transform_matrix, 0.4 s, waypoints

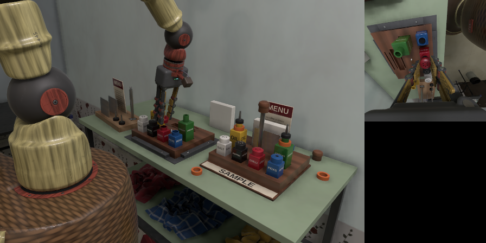R 439 -11 126, 7 25 -96, -95 30 1, 30. Base. Camera -282 -547 460, 78 50 -37, 54 -84 1
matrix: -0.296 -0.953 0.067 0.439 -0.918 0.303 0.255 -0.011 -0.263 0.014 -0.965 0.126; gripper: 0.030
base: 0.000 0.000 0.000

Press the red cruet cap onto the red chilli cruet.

matrix: -0.302 -0.951 0.070 0.439 -0.918 0.310 0.246 -0.012 -0.256 0.010 -0.967 0.105; gripper: 0.021
